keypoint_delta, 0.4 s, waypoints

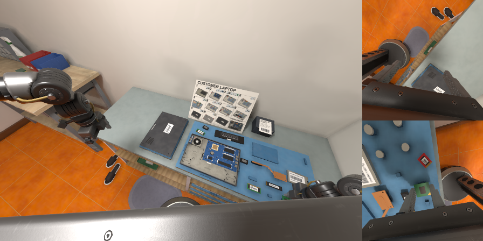R 517 708 62, -1 100 0, -38 0 -93, 35. L -368 493 296, 0 100 0, -5 0 100, 110. Base. Camera 1583, -1 78 62, 100 1 0

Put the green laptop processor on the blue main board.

R477470523496500491504500508 L500500500500500500499500500 B500500500
